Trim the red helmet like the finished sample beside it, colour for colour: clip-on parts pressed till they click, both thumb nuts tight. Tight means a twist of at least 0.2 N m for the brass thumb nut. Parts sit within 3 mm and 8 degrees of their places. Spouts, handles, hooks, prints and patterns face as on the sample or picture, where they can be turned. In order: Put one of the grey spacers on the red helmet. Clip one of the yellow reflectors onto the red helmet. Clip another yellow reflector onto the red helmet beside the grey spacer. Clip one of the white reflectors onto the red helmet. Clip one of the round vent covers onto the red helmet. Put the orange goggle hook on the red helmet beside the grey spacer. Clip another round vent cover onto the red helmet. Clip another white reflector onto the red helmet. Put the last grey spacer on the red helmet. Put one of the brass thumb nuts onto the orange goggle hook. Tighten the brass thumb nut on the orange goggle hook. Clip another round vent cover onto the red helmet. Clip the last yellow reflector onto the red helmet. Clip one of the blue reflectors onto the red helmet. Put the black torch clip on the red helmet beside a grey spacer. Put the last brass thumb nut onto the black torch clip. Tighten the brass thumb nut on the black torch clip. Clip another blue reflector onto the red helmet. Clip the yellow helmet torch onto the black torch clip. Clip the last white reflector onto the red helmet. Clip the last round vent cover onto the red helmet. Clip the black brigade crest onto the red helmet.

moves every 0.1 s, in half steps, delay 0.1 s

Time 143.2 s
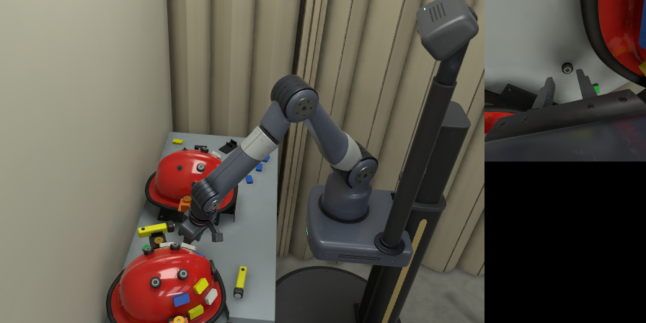C538 R474772495480597515443501418042e541653509

R500498502500500502500
hold
hold
R497516505
R492532508
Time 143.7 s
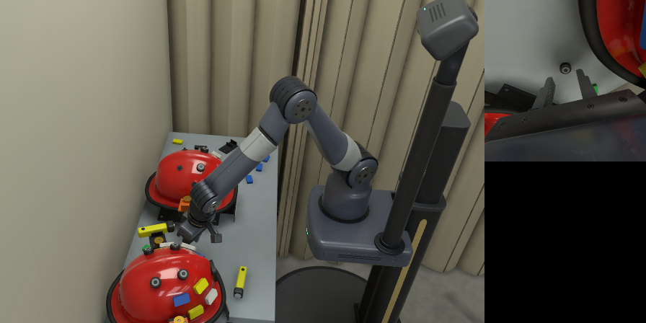C538 R474772495479597515443500418042e540654509

R492538508
R492534508
R494526507
R495518505500500500460
R497510503500500500460
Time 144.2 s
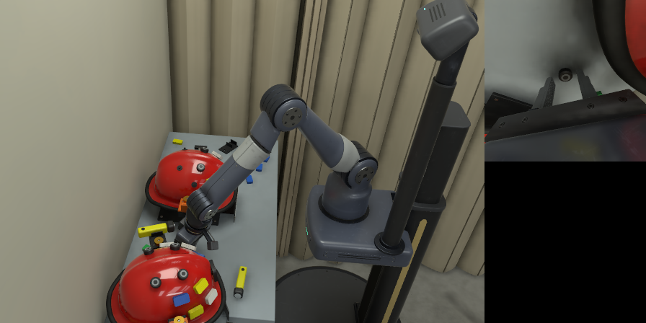C538 R471782497479597515443500418037e534660508

R500504502500500500463
hold
hold
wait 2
R507478504502498498500
R517452508505496497500
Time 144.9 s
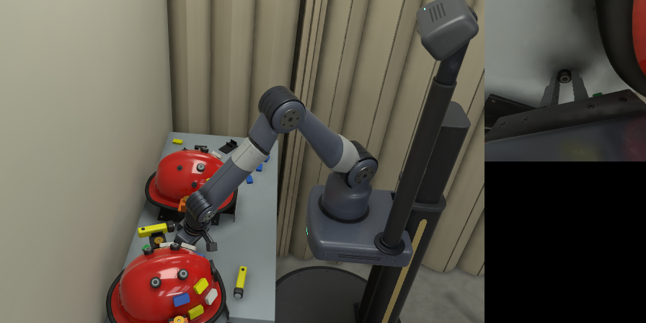C538 R471782497479597515443501418024e533660508

R531428515512494494500
R545416527516492491500
R549410536519492490500
R546406543521492488500
R532406550521490488500
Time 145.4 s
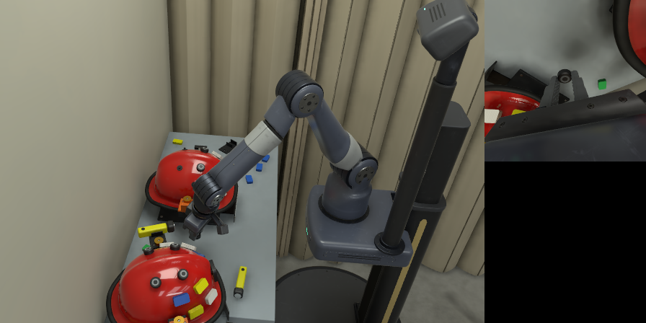C538 R479764502483595525448513415024e545649511

R516406557519490488500
R498410565519492490500
R477418573519492490500
R459430575519492490500
R442442573518492492500
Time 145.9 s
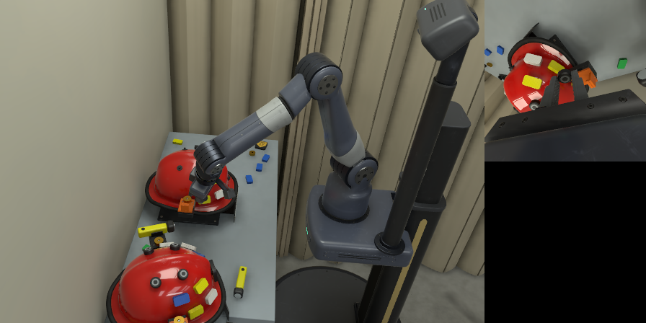C538 R482739518490591540458533415024e555641518

R433454569516494493500
R430464564513494495500
R440478550511494496500
R453488536507496497500
R475494519504498499500
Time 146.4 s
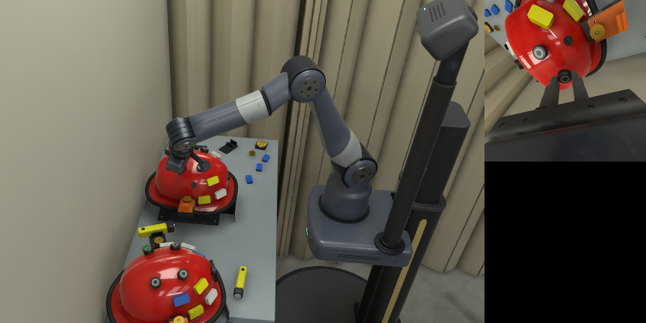C538 R463728535494585552466547419024e543647522

hold
hold
hold
R506510508
R511520513
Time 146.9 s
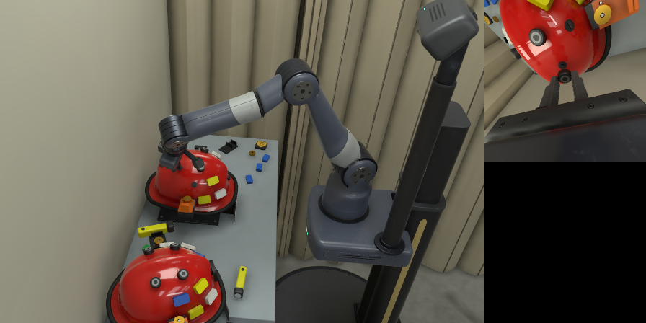C538 R461727537494585553466548419024e543648522

R511520513
R506512510
R505512507
R505512507
hold
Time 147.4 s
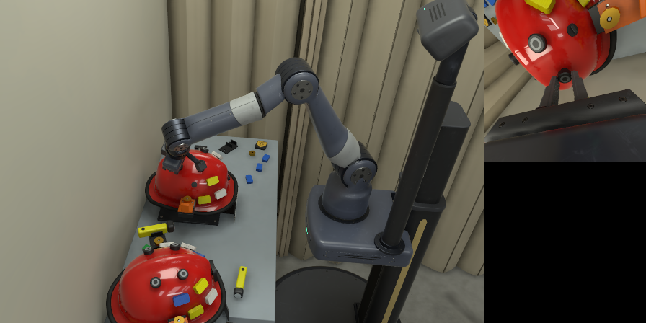C538 R463732539494585553466548419024e543648523

hold
hold
R503506505
R504514509
R506520512
R507524514
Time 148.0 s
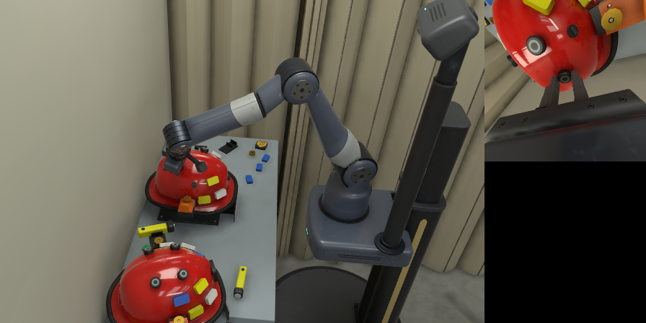C538 R463733540493584553466548419024e542648523

hold
R508522512499502496500
R505514507
R503504503
R502498500
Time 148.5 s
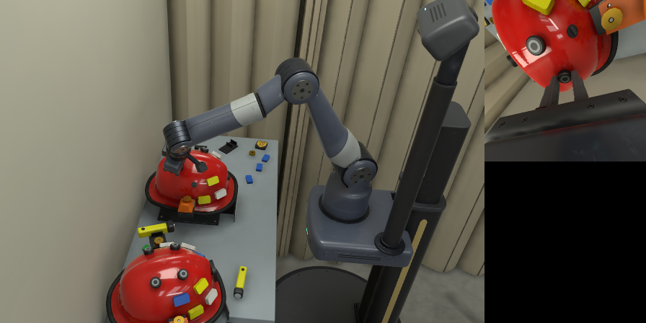C538 R463733540493584553466548419024e543648523

R502494498
hold
hold
R502494500500500500510
R502496502500500500507
hold
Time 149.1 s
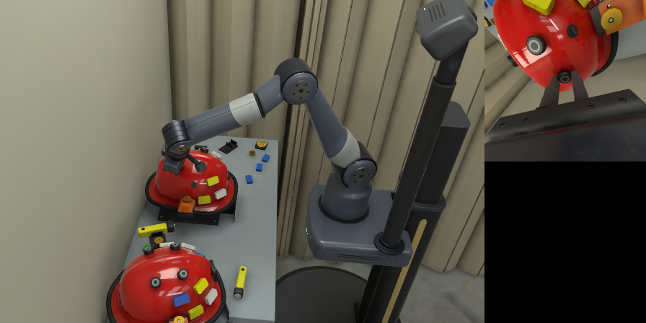C538 R463733540494585553466548419028e542648523

hold
R502500500
hold
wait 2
R497476497497498505500
R490454498494496509500
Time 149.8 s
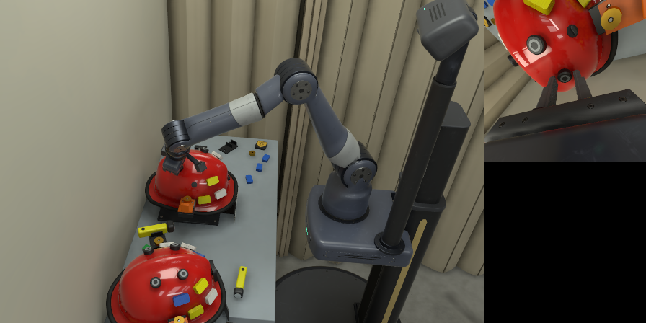C538 R463733540494585553466548419031e542648523

R489446530490498510500
R490452570486502507506
R492468597487506503500
R495486605485506501500
R496502608486504499500
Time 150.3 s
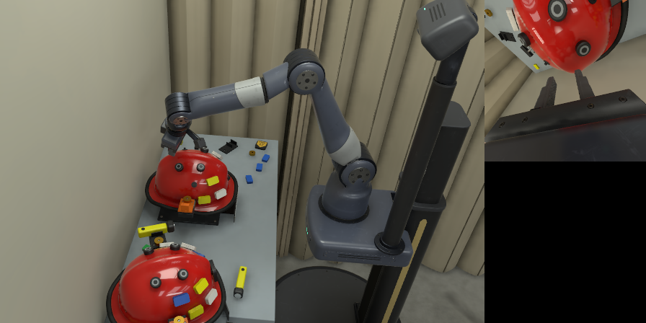C538 R460722551489589545463538415037e547644530

R498510608486502499500
R497520606486502499500
R499526606486500499500
R499534604486498499500
R498538600487496501500
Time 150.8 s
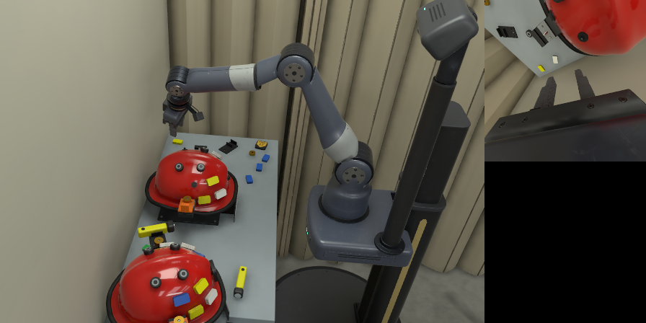C538 R459726580491594532462526411037e544647544

R497542596487496503500
R497546596487496503500
R497552594489494504500
R497558594488492506500
R496560589490492508500
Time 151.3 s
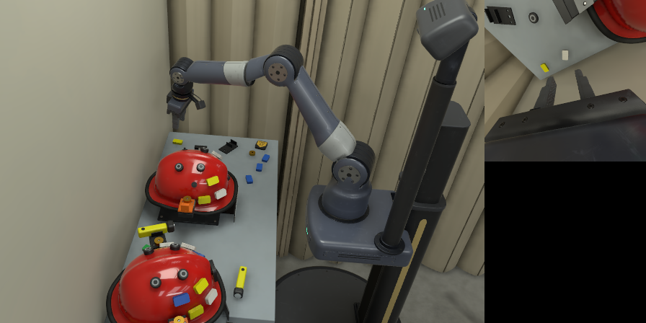C538 R458740609488598518466513407037e536659564

R495564587492492508500
R496568581494492509500
R494572581494492509500
R493574574494492509500
R492574564496494509500
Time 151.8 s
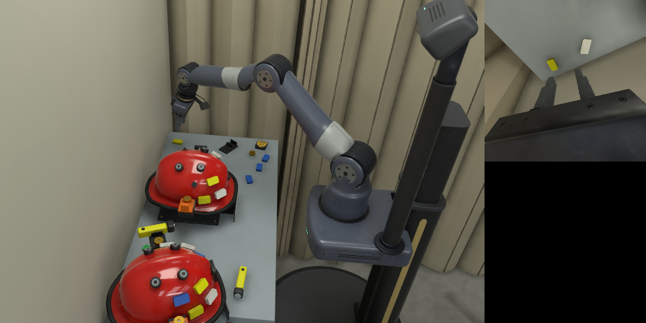C538 R456756630481598510472504404037e533672577

R492562545498494508500
R494550527499494506500
R497526512
hold
hold
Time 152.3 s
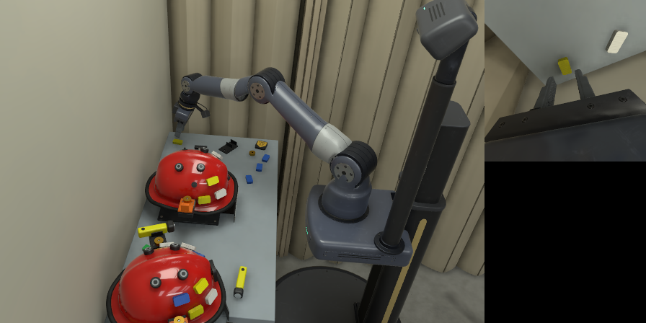C538 R454772641475597505477499403037e530687587

hold
hold
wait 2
R501496496
hold
hold
